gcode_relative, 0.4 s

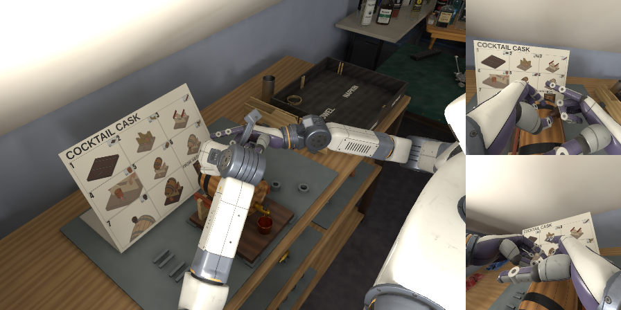R 551 -84 1043, 17 89 -42, 94 -1 34, 75, tips 76 -6 109, 23 123 116, 6 44 68, -10 42 60, -22 41 54. L 564 -76 1045, 17 -66 -73, -97 -25 0, 14, tips 15 -26 125, 15 -67 125, 6 -44 74, -10 -40 66, -21 -39 59. Camera 118 442 1653, 48 -58 -66, -77 -63 0

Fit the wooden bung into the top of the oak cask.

T1 G91 G1 X0.0 Y0.0 Z0.0 A0.0 B0.0 C0.0 S74.3
T2 G91 G1 X3.8 Y-18.4 Z-21.1 A0.0 B0.0 C0.0 S14.7
